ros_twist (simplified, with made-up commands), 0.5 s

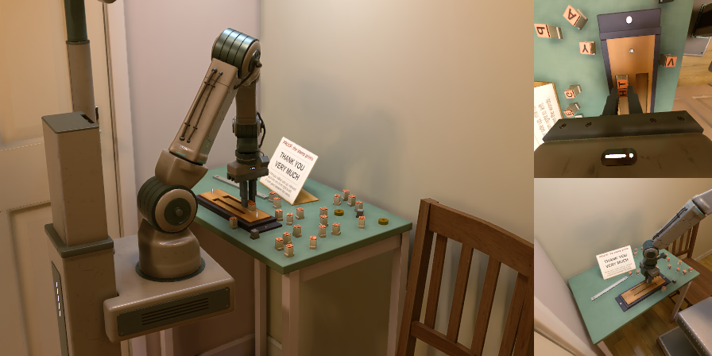R 391 248 44, 0 -1 -100, -99 -16 0, 15. Base. Camera -496 -1549 843, 44 83 -34, 88 -47 0

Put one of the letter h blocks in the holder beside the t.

twist: {linear: {x: 0.002, y: -0.001, z: -0.001}, angular: {x: 0.00, y: 0.00, z: 0.00}}
gripper: {position: 0.034}
cmd_vel: {linear: {x: 0.000, y: 0.000}, angular: {z: 0.000}}
